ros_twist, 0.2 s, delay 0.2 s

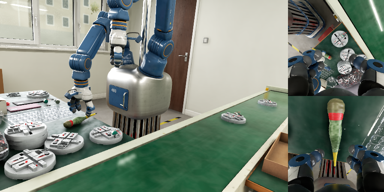R 481 115 60, -8 -8 -99, 25 -97 6, 50, tips 0 -37 116, 15 36 117, -15 36 117. L 445 309 298, 0 0 -100, 60 80 -1, 53, tips 0 39 110, 15 -37 111, -16 -37 111. Camera 929 907 360, -71 -66 -24, -69 72 8

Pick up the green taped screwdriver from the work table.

right_twist: {linear: {x: 0.000, y: 0.000, z: 0.000}, angular: {x: 0.00, y: 0.00, z: 0.00}}
right_gripper: {position: 0.051}
right_thumb: {thumb_x: 0.000, thumb_y: 0.000, thumb_z: 0.000}
right_index: {index_x: 0.000, index_y: 0.000, index_z: 0.000}
right_middle: {middle_x: 0.000, middle_y: 0.000, middle_z: 0.000}
left_twist: {linear: {x: 0.000, y: 0.000, z: 0.000}, angular: {x: 0.00, y: 0.00, z: 0.00}}
left_gripper: {position: 0.097}
left_thumb: {thumb_x: 0.000, thumb_y: 0.099, thumb_z: 0.024}
left_index: {index_x: 0.000, index_y: -0.098, index_z: 0.024}
left_middle: {middle_x: 0.000, middle_y: -0.098, middle_z: 0.024}
